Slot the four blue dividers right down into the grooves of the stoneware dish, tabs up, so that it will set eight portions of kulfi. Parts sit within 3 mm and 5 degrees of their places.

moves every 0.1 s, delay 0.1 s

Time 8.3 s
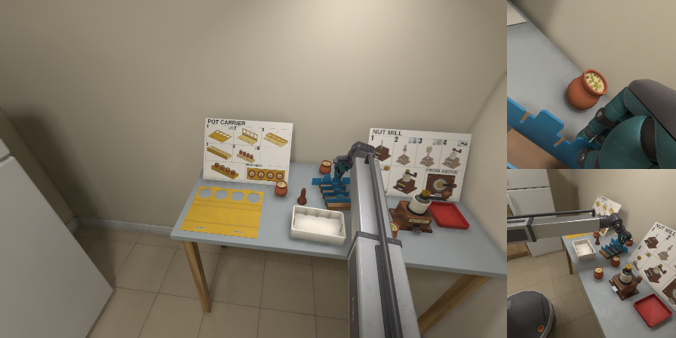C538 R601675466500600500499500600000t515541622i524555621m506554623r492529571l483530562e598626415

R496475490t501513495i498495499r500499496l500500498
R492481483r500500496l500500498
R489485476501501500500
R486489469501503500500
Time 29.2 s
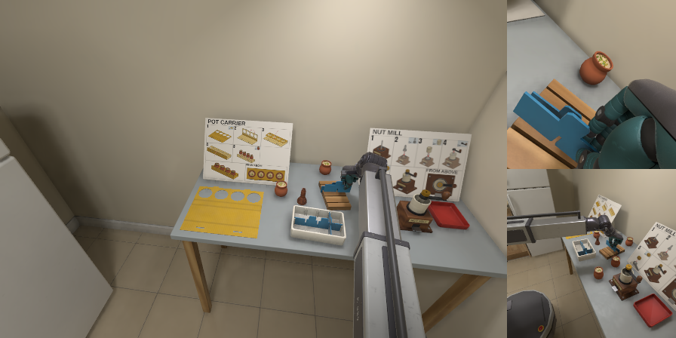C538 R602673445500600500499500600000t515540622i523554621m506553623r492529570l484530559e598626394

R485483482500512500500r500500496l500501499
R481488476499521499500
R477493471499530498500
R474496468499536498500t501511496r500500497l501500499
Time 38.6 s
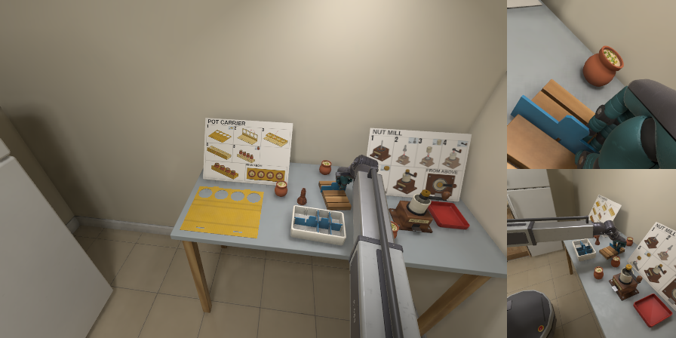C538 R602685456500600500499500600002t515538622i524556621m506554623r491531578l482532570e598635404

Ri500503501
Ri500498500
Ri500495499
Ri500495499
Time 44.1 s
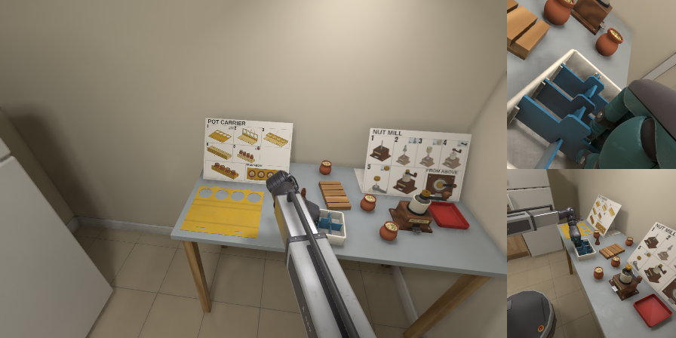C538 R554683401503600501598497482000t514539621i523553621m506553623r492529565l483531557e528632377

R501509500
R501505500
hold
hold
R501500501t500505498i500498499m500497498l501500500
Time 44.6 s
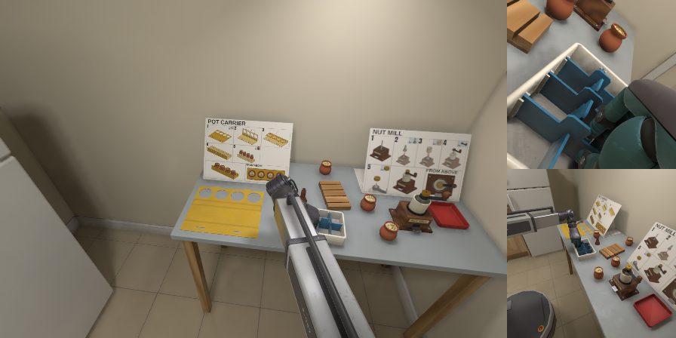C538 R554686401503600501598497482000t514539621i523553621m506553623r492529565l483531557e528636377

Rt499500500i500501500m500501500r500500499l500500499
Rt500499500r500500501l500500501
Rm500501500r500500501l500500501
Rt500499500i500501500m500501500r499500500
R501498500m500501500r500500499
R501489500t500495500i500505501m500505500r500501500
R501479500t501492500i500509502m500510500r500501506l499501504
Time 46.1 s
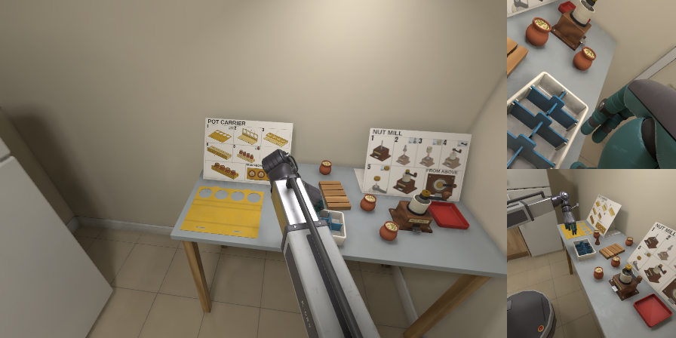C538 R549656395503600502598497482030t515525622i523570622m506570623r491531578l482532568e525612372

R497490496l500500502
R500497499
hold
hold
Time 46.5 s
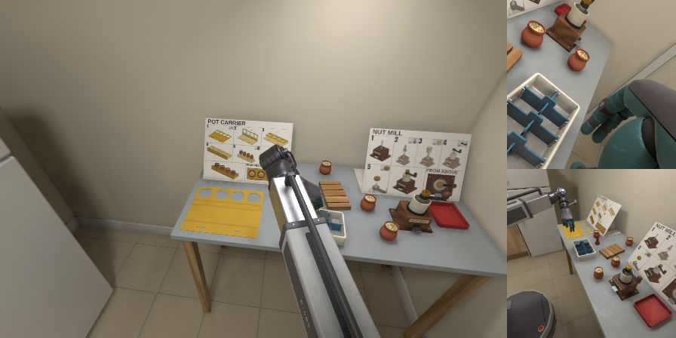C538 R547652393503600502598497482031t515525622i523570622m506570623r491532578l482532570e523607369

hold
hold
hold
hold
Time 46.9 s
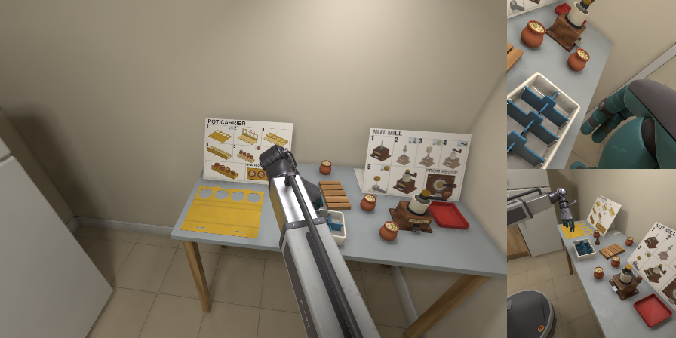C538 R547652393503600501598497482031t515525622i523570622m506570623r491532578l482532570e523607369

hold
hold
hold
hold
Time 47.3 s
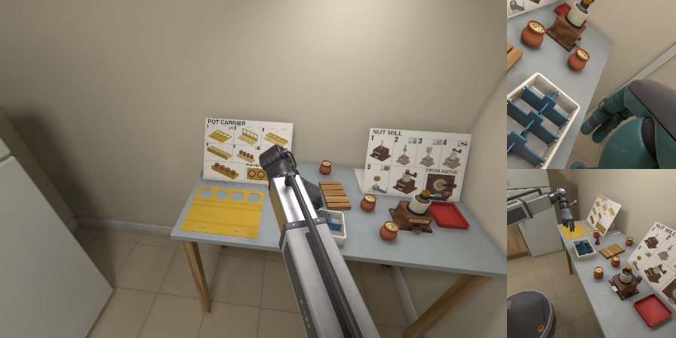C538 R547652393503600501598497482031t515525622i523570622m506570623r491532578l482532570e523607369

done
